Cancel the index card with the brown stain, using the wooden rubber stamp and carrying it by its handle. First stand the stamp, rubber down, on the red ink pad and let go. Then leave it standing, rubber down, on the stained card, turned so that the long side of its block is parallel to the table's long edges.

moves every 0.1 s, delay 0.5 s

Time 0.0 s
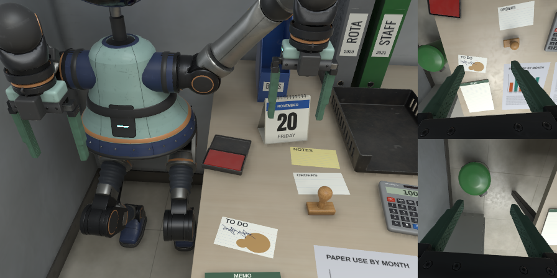C539 R432606370500600501600500494080e398571427 L541596389500600500600500495080e539561456

hold
L504503499
L510507498
L518516496
L525525494
L528532494
L528536494
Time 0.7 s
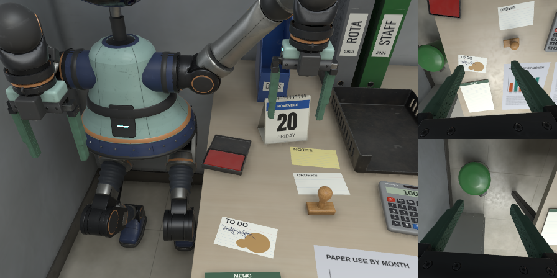C539 R432606370500600501600500494080e398571427 L541596389500600500600500495080e539561456

L525538494
L521540495
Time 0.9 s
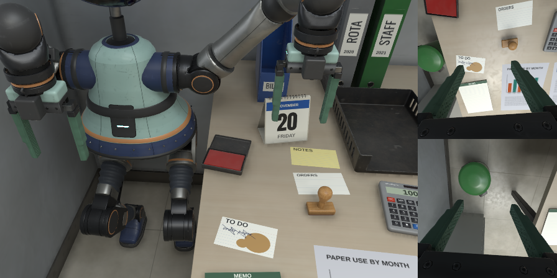C539 R432606370500600501600500494080e398571427 L544598389500600500600500495080e540562456

L518539496
L514537497
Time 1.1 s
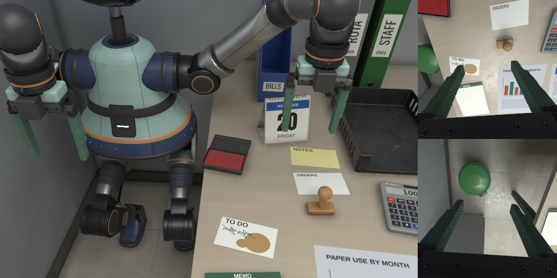C539 R432606370500600501600500494080e398571427 L552607387499600500600501495080e545567455

L509529498500501499500e506508500
L505519499
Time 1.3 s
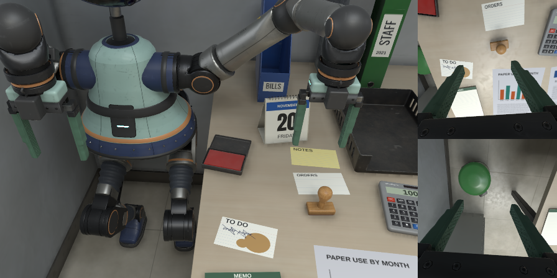C539 R432606370500600501600500494080e398571427 L556613386499600500600501495080e546569455

L502509500500500500500
L500504500
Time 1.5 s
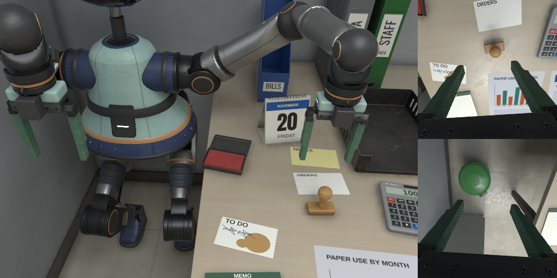C539 R432606370500600501600500494080e398571427 L560622385499600500600501495080e550572455

hold
hold
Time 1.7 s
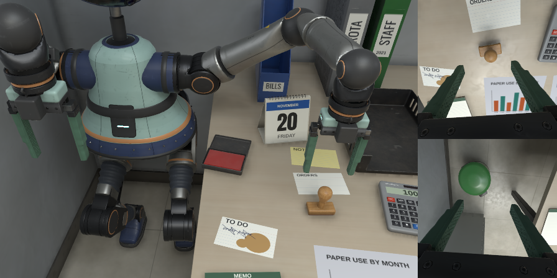C539 R432606370500600501600500494080e398571427 L564631385500600500600500494080e553577455

L500500500
L501506499
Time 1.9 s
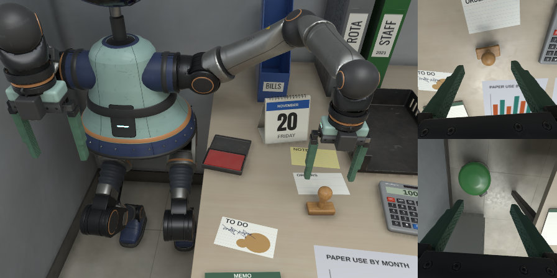C539 R432606370500600501600500494080e398571427 L564634385500600500600500494080e553577455

L501513498500500500472
L501521498
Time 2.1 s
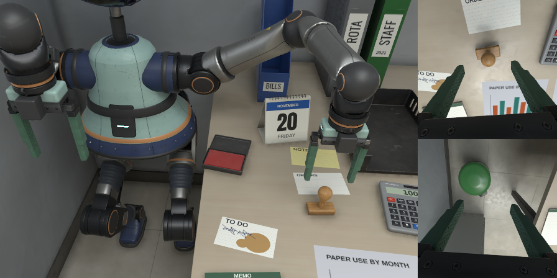C539 R432606370500600501600500494080e398571427 L564634385500600500600500494080e553577455

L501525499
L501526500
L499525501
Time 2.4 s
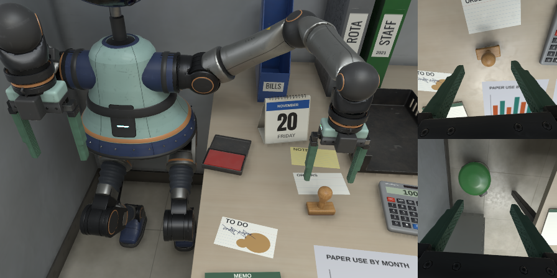C539 R432606370500600501600500494080e398571427 L564634385500600500600500494080e553577455

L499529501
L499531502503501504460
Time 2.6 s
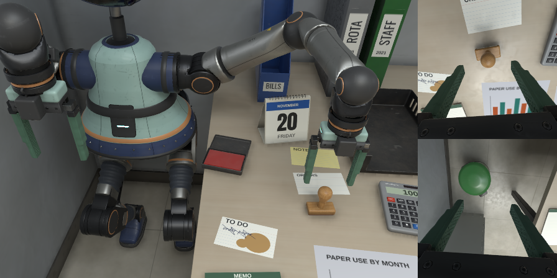C539 R432606370500600501600500494080e398571427 L564637384500600500600500494077e554579455

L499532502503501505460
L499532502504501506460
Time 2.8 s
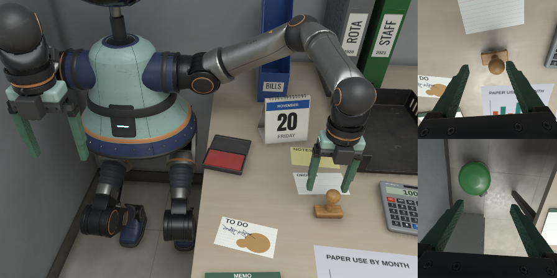C539 R432606370500600501600500494080e398571427 L565642384501600500600499494059e555580455

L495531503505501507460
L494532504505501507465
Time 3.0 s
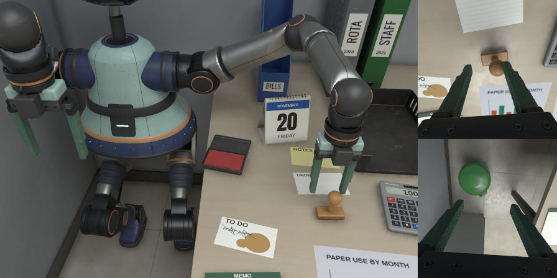C539 R432605370500600500600500494080e398571427 L565642383504600497600496495053e556580455

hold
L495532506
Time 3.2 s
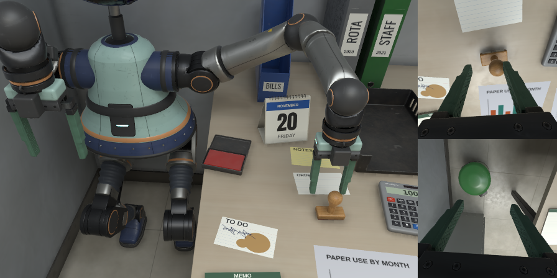C539 R432605370501600500600500494080e398571427 L565642383505600497600495495052e556580455

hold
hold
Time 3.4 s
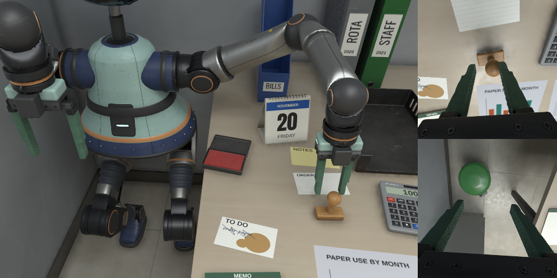C539 R432605370500600500600500494080e398571427 L566642383507600495600493495031e556580456

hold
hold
